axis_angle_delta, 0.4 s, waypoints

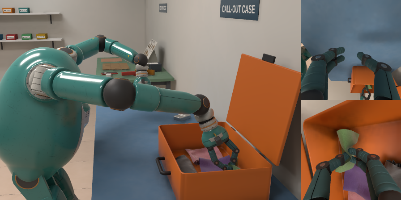R 634 -407 896, 42 -22 -88, -90 0 -43, 0, tips 0 -12 144, 12 1 145, -12 1 145. L 418 222 933, 1 -34 -94, 100 0 1, 30, tips 0 24 145, 12 -23 147, -12 -23 146. Base. Camera 234 -1381 1419, 13 95 -27, 99 -14 -1

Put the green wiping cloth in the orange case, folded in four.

right position: -1.8 -0.1 -1.7; rotation: 0.41 0.78 -0.48 0.1; thumb: 0.0 1.7 -0.9; index: 0.0 -1.2 -0.6; middle: 0.0 -1.3 -0.7
left position: 0.0 0.0 0.0; thumb: 0.0 0.1 0.0; index: 0.0 0.0 0.0; middle: 0.0 0.0 0.0
base: 0.0 0.0 0.0
